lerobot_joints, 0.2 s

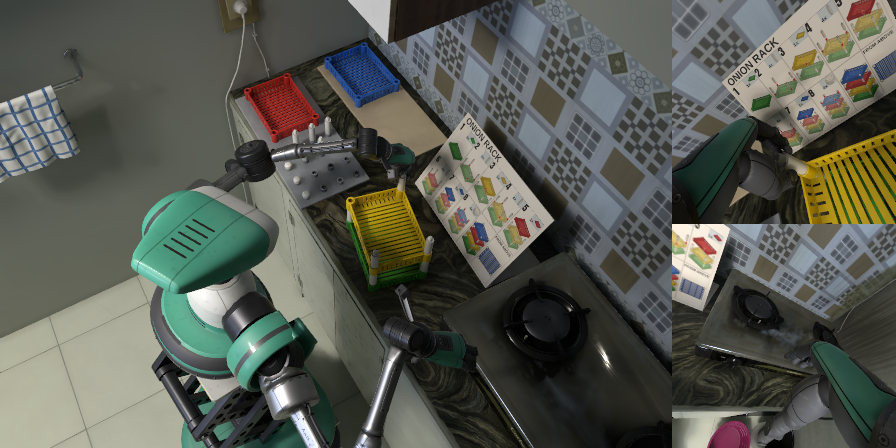R joints 122 105 -77 132 -101 100 -130, 341 -428 1143, 0 1 -100, 86 -51 0, 96, tips 15 -12 123, 21 106 124, 4 106 125, -13 107 122, -28 104 102. L joints 83 23 -59 78 48 -81 35, 647 61 1039, 2 -1 -100, -98 18 -2, 20, tips 15 -29 124, 23 -65 126, 7 -63 125, -10 -42 56, -22 -41 51. Torso joints 253. Base. Camera -124 -688 2438, 32 44 -84, 80 -60 -1
{"right_j1.pos": 121.7, "right_j2.pos": 105.5, "right_j3.pos": -77.2, "right_j4.pos": 131.8, "right_j5.pos": -100.9, "right_j6.pos": 100.0, "right_j7.pos": -129.5, "right_grip.pos": 100, "right_thumb_x.pos": 14.9, "right_thumb_y.pos": -12.0, "right_thumb_z.pos": 123.1, "right_index_x.pos": 21.1, "right_index_y.pos": 105.7, "right_index_z.pos": 124.2, "right_middle_x.pos": 4.0, "right_middle_y.pos": 106.3, "right_middle_z.pos": 125.3, "right_ring_x.pos": -12.5, "right_ring_y.pos": 106.7, "right_ring_z.pos": 121.6, "right_little_x.pos": -28.1, "right_little_y.pos": 104.4, "right_little_z.pos": 102.2, "left_j1.pos": 82.6, "left_j2.pos": 22.5, "left_j3.pos": -58.7, "left_j4.pos": 78.4, "left_j5.pos": 48.4, "left_j6.pos": -80.5, "left_j7.pos": 35.5, "left_grip.pos": 20, "left_thumb_x.pos": 15.4, "left_thumb_y.pos": -29.3, "left_thumb_z.pos": 124.0, "left_index_x.pos": 23.0, "left_index_y.pos": -64.8, "left_index_z.pos": 125.5, "left_middle_x.pos": 6.6, "left_middle_y.pos": -62.9, "left_middle_z.pos": 125.3, "left_ring_x.pos": -9.8, "left_ring_y.pos": -42.4, "left_ring_z.pos": 55.8, "left_little_x.pos": -21.7, "left_little_y.pos": -41.4, "left_little_z.pos": 50.9, "t1.pos": 253.4, "forward.pos": 0.0, "left.pos": 0.0, "turn_left.pos": 0.0}

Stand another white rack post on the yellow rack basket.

{"right_j1.pos": 121.7, "right_j2.pos": 105.5, "right_j3.pos": -77.2, "right_j4.pos": 131.8, "right_j5.pos": -100.9, "right_j6.pos": 100.0, "right_j7.pos": -129.5, "right_grip.pos": 100, "right_thumb_x.pos": 14.9, "right_thumb_y.pos": -12.0, "right_thumb_z.pos": 123.1, "right_index_x.pos": 21.1, "right_index_y.pos": 105.6, "right_index_z.pos": 124.3, "right_middle_x.pos": 3.9, "right_middle_y.pos": 106.3, "right_middle_z.pos": 125.3, "right_ring_x.pos": -12.6, "right_ring_y.pos": 106.7, "right_ring_z.pos": 121.6, "right_little_x.pos": -28.1, "right_little_y.pos": 104.3, "right_little_z.pos": 102.2, "left_j1.pos": 82.9, "left_j2.pos": 22.4, "left_j3.pos": -58.5, "left_j4.pos": 78.2, "left_j5.pos": 48.6, "left_j6.pos": -80.8, "left_j7.pos": 35.3, "left_grip.pos": 24, "left_thumb_x.pos": 15.5, "left_thumb_y.pos": -26.5, "left_thumb_z.pos": 124.0, "left_index_x.pos": 23.5, "left_index_y.pos": -67.5, "left_index_z.pos": 125.5, "left_middle_x.pos": 6.6, "left_middle_y.pos": -67.8, "left_middle_z.pos": 125.3, "left_ring_x.pos": -9.8, "left_ring_y.pos": -41.9, "left_ring_z.pos": 59.3, "left_little_x.pos": -21.7, "left_little_y.pos": -40.9, "left_little_z.pos": 53.4, "t1.pos": 253.4, "forward.pos": 0.0, "left.pos": 0.0, "turn_left.pos": 0.0}
